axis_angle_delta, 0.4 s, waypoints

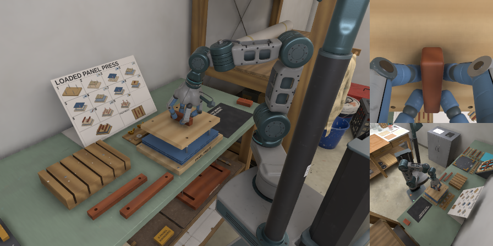R 448 132 141, 28 9 -96, 44 87 21, 32, tips 0 -24 157, 27 0 156, 0 27 157, -25 0 157. Base. Camera -270 623 666, 69 -49 -54, -56 -82 2

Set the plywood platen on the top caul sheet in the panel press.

position: -0.1 0.0 -0.9; rotation: 0.54 -0.68 0.49 0.1; gripper: 1.8; thumb: 0.0 2.4 -1.2; index: -3.4 -0.1 -2.0; middle: 0.2 -3.5 -2.1; ring: 3.3 -0.1 -2.0
base: 0.0 0.0 0.0
